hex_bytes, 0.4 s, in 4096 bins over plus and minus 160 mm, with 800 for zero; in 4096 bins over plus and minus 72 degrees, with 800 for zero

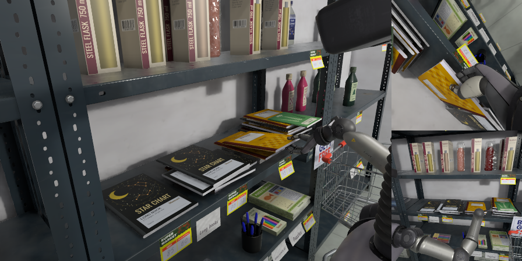R 334 379 962, -70 -9 71, -6 100 6, 4, tips 13 38 102, 18 55 105, 4 55 105, -10 55 102. Base. Camera 459, -2 32 95, 100 5 0

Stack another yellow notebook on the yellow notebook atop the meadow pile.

800800800800800800DB27DE6AD8A780F8DF8467FE88D82980884F814800800800
